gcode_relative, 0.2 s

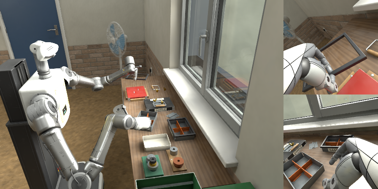R 576 -128 111, 0 71 -70, 100 0 0, 24, tips 14 22 134, 16 79 135, 7 47 80, -11 44 71. L 603 606 98, 2 4 -100, -27 -96 -4, 0, tips 18 -40 121, 19 -61 122, 7 -49 68, -12 -47 60. Base. Camera 472 -1196 837, 9 89 -44, 99 -12 -4

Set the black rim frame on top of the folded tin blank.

T1 G91 G1 X0.0 Y0.0 Z0.0 A0.0 B0.0 C0.0 S24.0
T2 G91 G1 X-3.2 Y-40.6 Z-0.3 A0.0 B-0.2 C-8.6 S0.0
